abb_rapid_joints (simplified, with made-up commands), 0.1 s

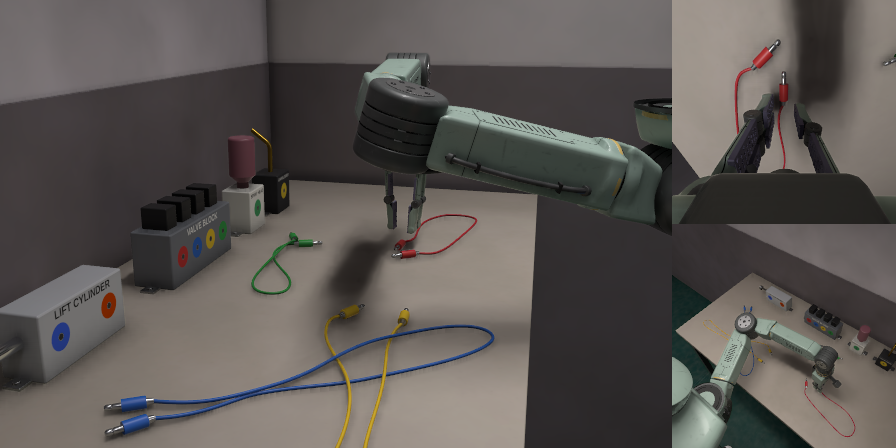R joints -25 103 81 111 75 94 9, 612 -238 48, 0 0 -100, 99 -11 0, 26. Torso joints 578. Base. Camera 408 936 380, 26 -93 -28, -96 -27 0
MoveAbsJ [-25.4,102.8,81.0,110.7,75.1,93.7,9.5], v10, fine, tool0;
g_MoveTo 26.1;
Set_torso [577.9];
Set_base [0.0,0.0,0.0];

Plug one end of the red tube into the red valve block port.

MoveAbsJ [-25.5,102.5,81.2,110.8,75.2,93.5,9.6], v20, fine, tool0;
